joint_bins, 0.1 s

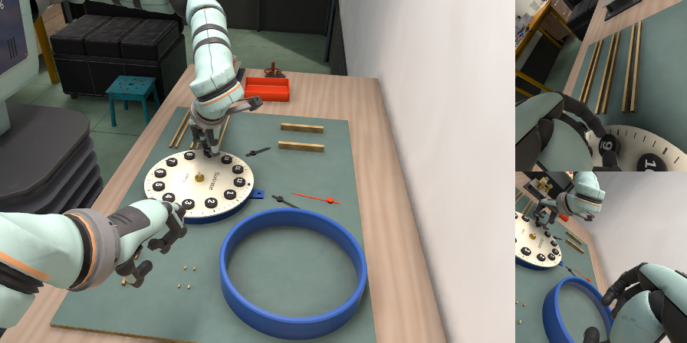R joints 68 98 -70 104 -39 46 95, 489 -309 173, 15 27 -95, 45 84 31, 17, tips 14 18 90, 14 60 92, 5 37 62. L joints 90 29 -87 84 147 -131 -104, 445 83 43, 9 -2 -100, 69 -72 8, 10, tips 15 -23 91, 17 -53 92, 5 -38 54. Torso joints 215. Base. Camera 622 -597 520, -8 79 -60, 99 12 3

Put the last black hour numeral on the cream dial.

128 128 128 128 128 128 128 54 128 128 128 128 128 128 128 128 128 128 128 128 128 128 128 128 0 128 128 128 128 128 128 128 128 128 128 128 128 128
